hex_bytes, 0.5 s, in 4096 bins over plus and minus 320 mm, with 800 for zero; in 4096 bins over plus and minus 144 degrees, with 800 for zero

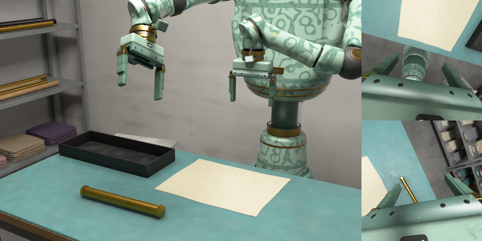R -100 264 1065, -2 81 -58, -64 -46 -61, 110. L 208 371 1329, 0 100 0, -88 0 48, 110. Camera 604, 0 31 95, 100 2 0

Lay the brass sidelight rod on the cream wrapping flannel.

67580273486E747765000800800800800800800000
